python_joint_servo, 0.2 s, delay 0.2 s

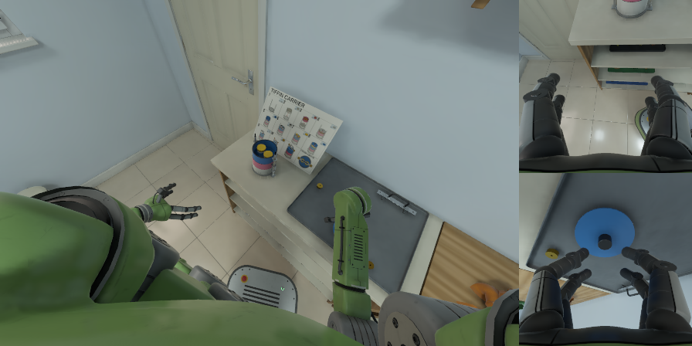R joints -1 -51 75 80 16 -120 22, 384 -298 85, 11 -41 -91, 97 26 0, 46, tips 18 -31 147, 18 31 146, -18 31 147, -18 -31 147. L joints 72 -62 82 80 89 -121 38, 329 375 134, 69 -24 -68, -44 -89 -13, 126, tips 18 74 147, 18 -74 147, -18 -74 147, -18 74 147. Torso joints 749. Base. Camera 101 15 764, 55 12 -83, 21 -98 0
right.servo_j([-0.009, -0.889, 1.317, 1.396, 0.288, -2.096, 0.382])
right.gripper.move(0.046)
right.move_thumb(0.018, -0.031, 0.147)
right.move_index(0.018, 0.031, 0.146)
right.move_middle(-0.018, 0.031, 0.147)
right.move_ring(-0.018, -0.031, 0.147)
left.servo_j([1.264, -1.077, 1.424, 1.393, 1.557, -2.117, 0.655])
left.gripper.move(0.126)
left.move_thumb(0.018, 0.074, 0.147)
left.move_index(0.018, -0.074, 0.147)
left.move_middle(-0.018, -0.074, 0.147)
left.move_ring(-0.018, 0.074, 0.147)
torso.move(0.749)
base.move(0.000, 0.000, 0.000)

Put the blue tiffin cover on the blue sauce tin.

right.servo_j([0.006, -0.876, 1.290, 1.369, 0.255, -2.031, 0.349])
right.move_middle(-0.018, 0.032, 0.147)
left.servo_j([1.264, -1.077, 1.422, 1.376, 1.543, -2.097, 0.630])
torso.move(0.755)
